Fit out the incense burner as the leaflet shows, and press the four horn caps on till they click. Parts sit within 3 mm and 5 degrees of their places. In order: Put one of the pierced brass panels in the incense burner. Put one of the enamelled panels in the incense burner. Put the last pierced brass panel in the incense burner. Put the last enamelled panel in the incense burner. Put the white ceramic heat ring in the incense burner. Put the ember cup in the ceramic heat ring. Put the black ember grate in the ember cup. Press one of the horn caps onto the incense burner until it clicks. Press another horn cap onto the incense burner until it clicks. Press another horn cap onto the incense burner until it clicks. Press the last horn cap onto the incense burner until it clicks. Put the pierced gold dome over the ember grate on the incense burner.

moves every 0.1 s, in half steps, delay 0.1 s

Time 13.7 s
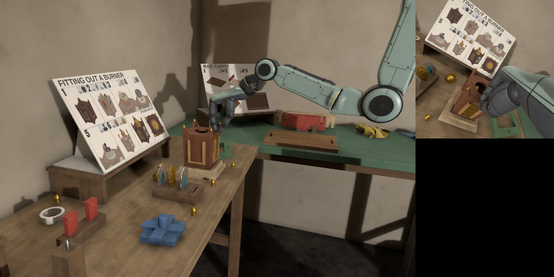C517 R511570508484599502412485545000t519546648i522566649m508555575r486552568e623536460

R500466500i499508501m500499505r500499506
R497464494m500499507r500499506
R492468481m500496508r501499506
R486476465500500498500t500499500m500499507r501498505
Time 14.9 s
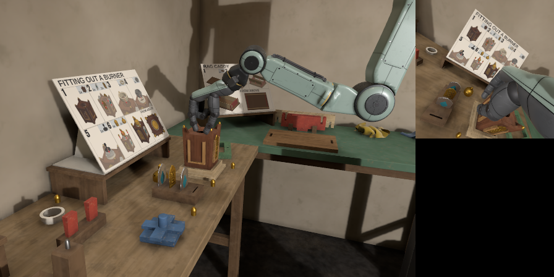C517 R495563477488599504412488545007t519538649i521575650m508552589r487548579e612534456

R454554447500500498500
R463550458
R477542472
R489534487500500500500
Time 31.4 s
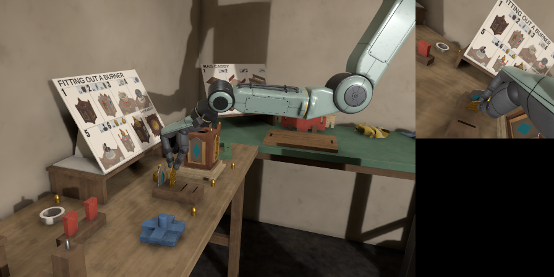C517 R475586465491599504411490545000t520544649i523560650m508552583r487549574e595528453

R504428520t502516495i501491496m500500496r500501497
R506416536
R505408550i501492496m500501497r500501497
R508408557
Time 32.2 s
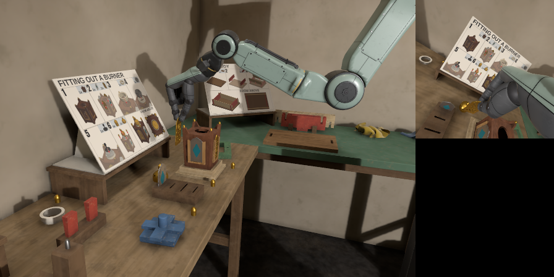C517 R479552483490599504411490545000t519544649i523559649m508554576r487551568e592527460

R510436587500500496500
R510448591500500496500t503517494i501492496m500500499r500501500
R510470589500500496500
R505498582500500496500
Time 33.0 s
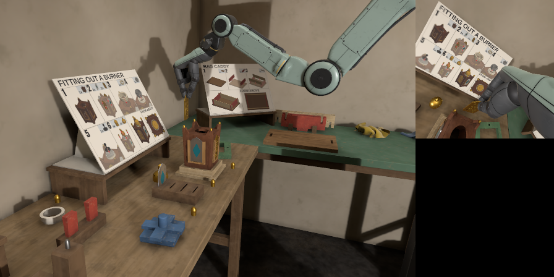C517 R481543517495600502410495544000t520544649i524560650m508554575r487552568e585521475

R500528500
R502512500
R502502500
hold
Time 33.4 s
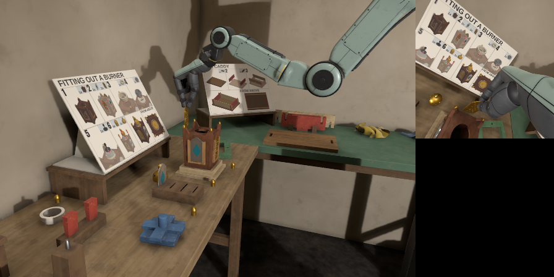C517 R481550518496600502410496544000t520544649i524560650m508554575r487552568e587521475

R500500500
Rt504516494i500493496
R500500500
R500500500
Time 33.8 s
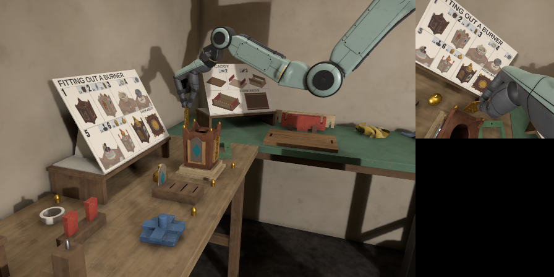C517 R481551518496600502410495544000t520544648i523560649m508554575r487552568e587521475

hold
hold
R500502500500506500500
R500506500502512498500
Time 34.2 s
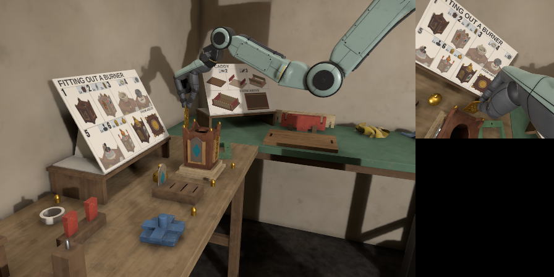C517 R481551518496600502411495545000t520544648i523559649m508554575r487552568e587521475

R502510498502512498500
R502514496502510498500
R504520496
R506520497502502500500
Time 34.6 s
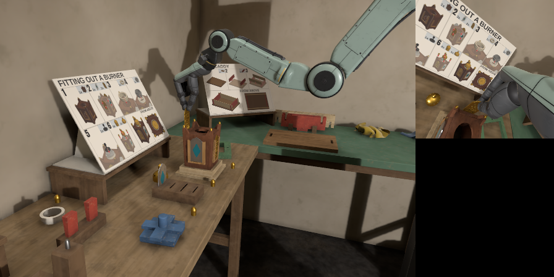C517 R482553517498600503415496552000t520544648i523559649m508554575r487552568e587522473

R506514501
R502506502
Rt505517494i501494497
R500504498
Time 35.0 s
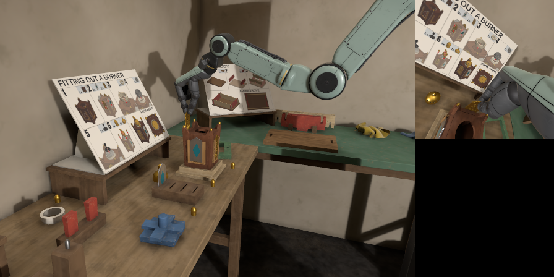C517 R482556518498600504415496552000t520544648i523559649m508554575r487552568e588523472

R500508498
R502514500
R502522500
R502530500500500502500
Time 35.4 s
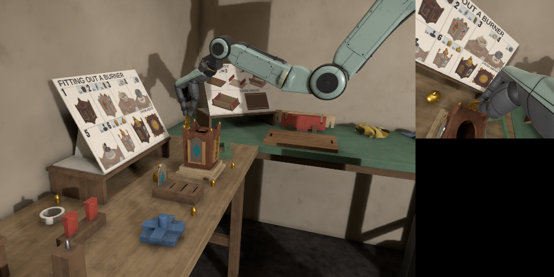C517 R482559517498600504415496552000t520544648i523560649m508554575r487552568e589523472

R502536498
R502540498
R502536498
R502528500
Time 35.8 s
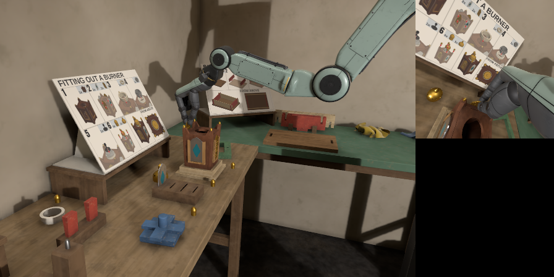C517 R483567517497600504415495552000t520544648i523560649m508554575r487552568e590524471

R502516500
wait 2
Rt504513496i501495498
Rt501504499i500498500
R500498500t500499500i500501500
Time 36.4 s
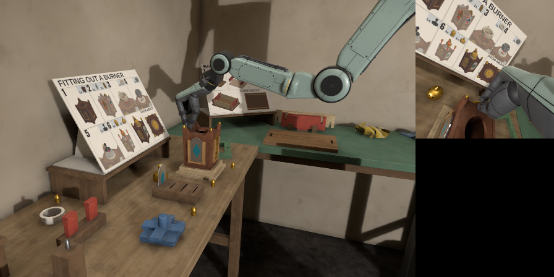C517 R483570517497600504415495552000t520543648i523560650m508554575r487552568e591525471

hold
Rt501500500i500501501
R502496500t501500500
R500484500t501498499i499504501
R498472500t500494500i498508501m500499504r500499503
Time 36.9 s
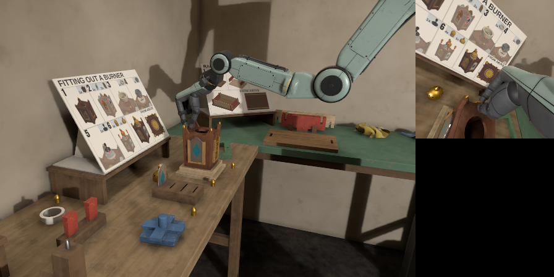C517 R483569517497600504415495552000t520542649i523562650m508554575r487552568e591525471

R500464500t500491500i498515500m500499507r500499506
R500462496i499511500m500500507r500499506
R494464485t500497500m500500504r500499507
R488470467t500501500m500500503r500499505
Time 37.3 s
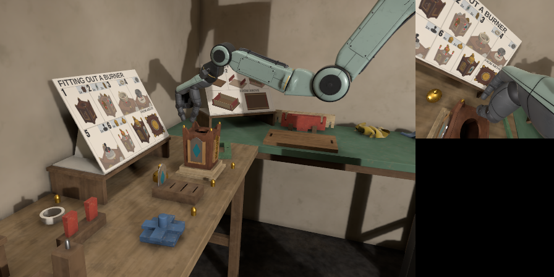C517 R483562517496600504415495552011t520534648i521574651m508553582r487551573e590524471

R477480438t500502500i500500499m500500503r500498505
R466490413t500503500
R463510403506496499500t500503500m500500503
R466528405514492498500
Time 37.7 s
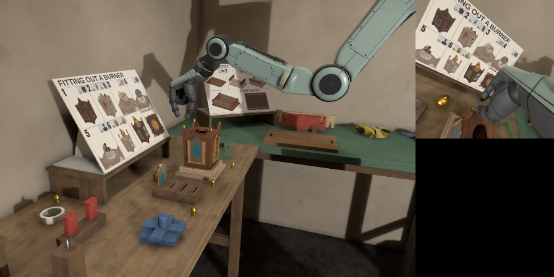C517 R478557504496600504415495552010t520535648i521575650m508553585r487548579e587523467

R470538409516490498500m500500502
R473540414514490500500m500500502
R475548420514492500500
R478554424512494501500
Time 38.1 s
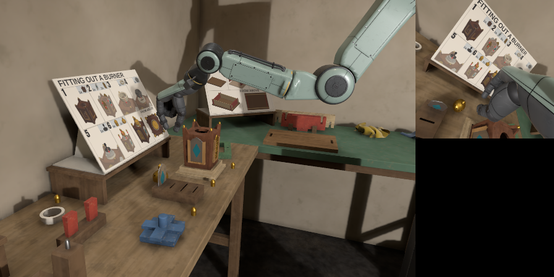C517 R471565484497599515412490546008t520537648i521575650m508553588r487548580e586523458

R481554436
R485548451
R491536469
R494524481
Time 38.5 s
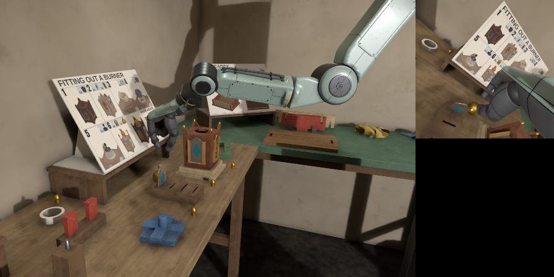C517 R467577469497598520411488543008t520537648i521575650m508553589r487548580e583522451

R497512488
R499506494
hold
R502502500
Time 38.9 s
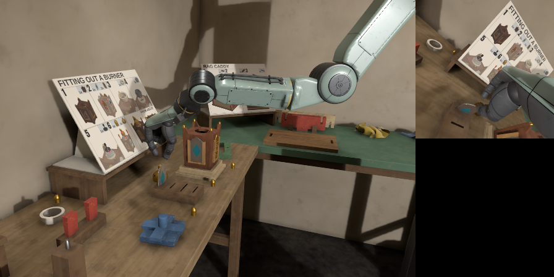C517 R466580467496598520411488543008t520537648i521575650m508553589r487548580e582522451

hold
hold
hold
R500510502500498500500t500502500i500498500
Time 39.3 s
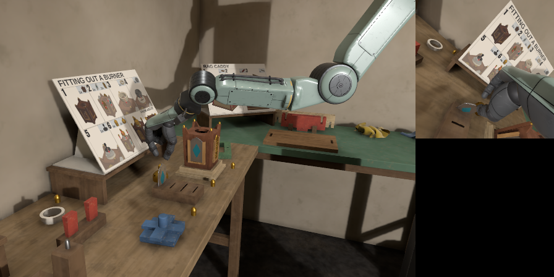C517 R466580467496598520411488543008t520537648i521575650m508553589r487548580e583522451

R502522502t500503500
R502528500500498500500t501512497i502489497m500500498r500501498
R502528500t500501500i500499500m500500501r500500501
R500522500t500504499i500496499m499500500r500500499
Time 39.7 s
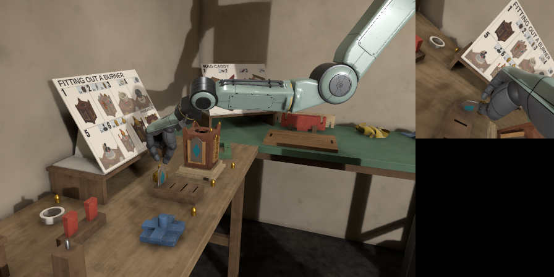C517 R467585467496598520410488542000t520544647i522569648m508553588r487549579e583522451

R500518500t500509497i501491497m500500497r500500497
R500512500t499497501i499503501m500500501r500500501
Rt500501500i500499500m500499500r499500500
R502504500t500491503i499508503m500500502r500500502
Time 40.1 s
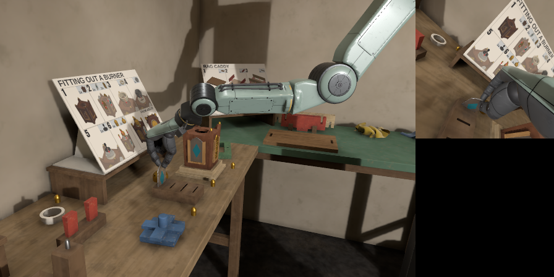C517 R467588468496598520410488542000t520545647i522568649m508553588r487548578e582521451

Rt500495501i499504501m500500501r500500501
hold
hold
hold
hold
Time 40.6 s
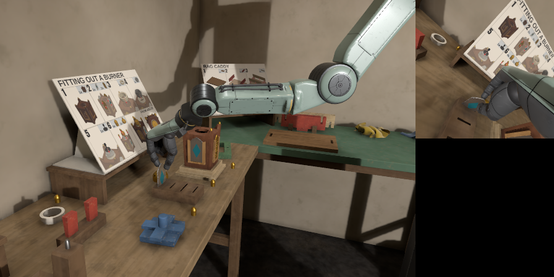C517 R467589467496598520410488542004t520539648i521573650m508553590r487548580e583522451

Rt500501500i500499500
Rt500504500i501496500
hold
Rt500504500i501496500
Rt500503500i500496500
Rt500503500i500496500
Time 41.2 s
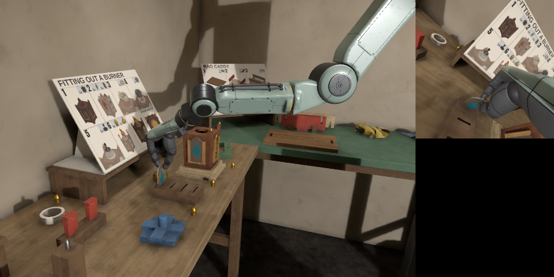C517 R467589467496598520410488542000t520544648i522568650m508553590r487548580e583522451

Rt500503500i500496500
Rt500504500i501496500
R500496500t500501499i500498499
R502482500t500507498i501493497m500500498r500500498
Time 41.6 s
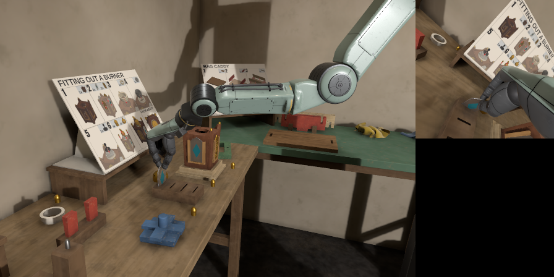C517 R467589467496598520410488542000t520546649i522565651m508553590r487548580e583522451

R502466500500498500500t501512496i502488495m500499496r500500496
R500450500500494500500t501514495i502486495
R500440504500488500500t501514495m500500496r500500496
R505426511500478500500m500500496r500500497
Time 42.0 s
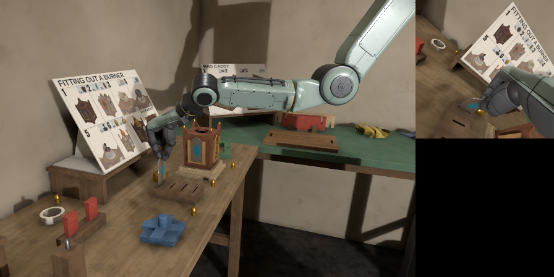C517 R467580467495598520409487538000t520547648i522564650m508552586r487548576e584523451

R510414521500470500500m500500496r500500497
R514406533500466500500t502513495m500500496r500501497
R516408540500464500500
R515408547500464500500m500500496r500501497
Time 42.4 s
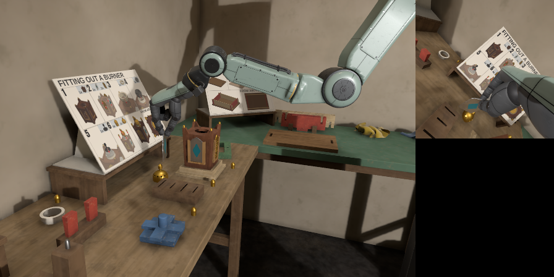C517 R469561473490598519402487516000t520547648i522564650m508552581r487549572e588525455

R516408553498464500500
R520414558498464500500m500501497r500501497
R527422563498464500500
R529426567498464500500
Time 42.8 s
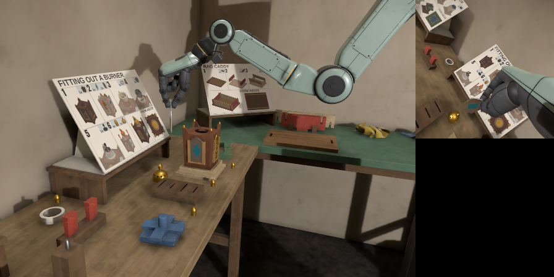C517 R473542484484598515402485489000t520547648i522563650m508553577r486550569e588524464

R532426571498464500500m500501499r500501499
R538430574500464500500
R542436576500464500500
R546448575498464498500
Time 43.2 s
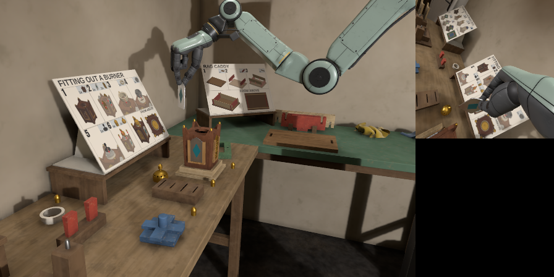C517 R480526499479597510409484462000t520547648i522564650m508554576r486551567e584520476

R551462579498466498500
R555484582498466498500
R559506582498464498500
R554536573498466498500
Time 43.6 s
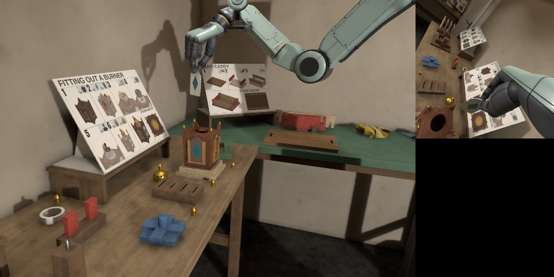C517 R491520516477597504422484439000t520547648i522564650m508554576r486551567e583514491

R547562559498466498500
R535582540498466498500
R523592524498466500500
R511586511500470500500
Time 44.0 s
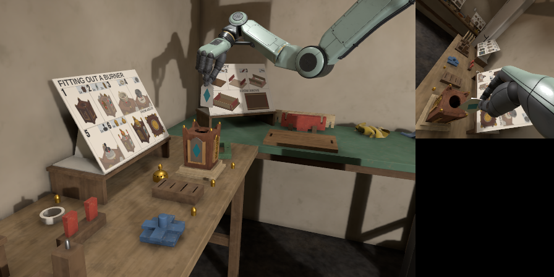C517 R500535527477597496441483421000t520547648i522564650m508554576r486551567e587511500

R505570508500474500500
R502548504500482500500
R502530502500488500500
R500514500
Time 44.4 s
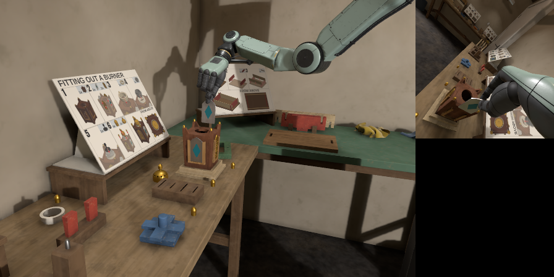C517 R501549528478597491456481412000t520547648i522564650m508554576r486551567e585508503

R500504500
R502502500502500498500
hold
hold
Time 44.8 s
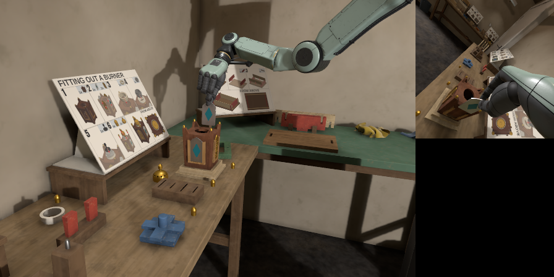C517 R502550528479597491457482411000t520547648i522564650m508554576r486551567e584507503

R500502500
hold
hold
hold
R502506500496502502500
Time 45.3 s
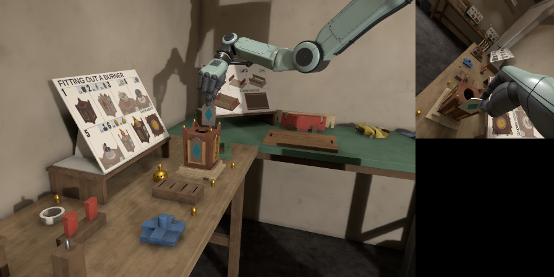C517 R502550528479597491457483411000t520547648i522564650m508554576r486551567e584507503

R502512500492502505500
R500520498494502505500
R498522496
R499522492
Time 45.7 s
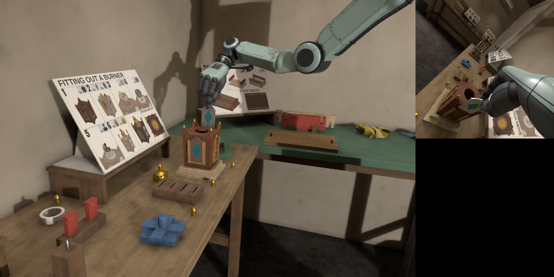C517 R501554528476596488457478413000t520547648i522564650m508554576r486551567e585508503

R497516492t503513496
R498510496
R500504500
R500502502
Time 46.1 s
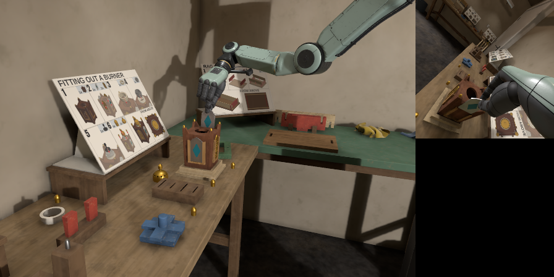C517 R501557527476596488457478413000t520547648i522564650m508554576r486551567e586508503

R500502502
R498506500
R498514498
R498522498
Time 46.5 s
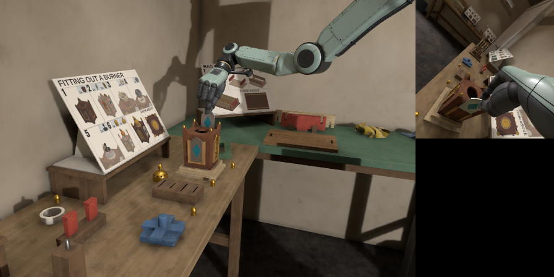C517 R501558527476596488456478413000t520547648i522564650m508554576r486551567e585508503

R500530498
R500538500
R500542500
R500536500502502500500
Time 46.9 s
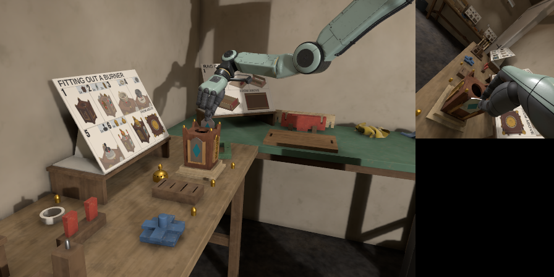C517 R501566527476596488457478413000t520547648i522564650m508554576r486551567e585508503

R502526498
R500514498
hold
hold
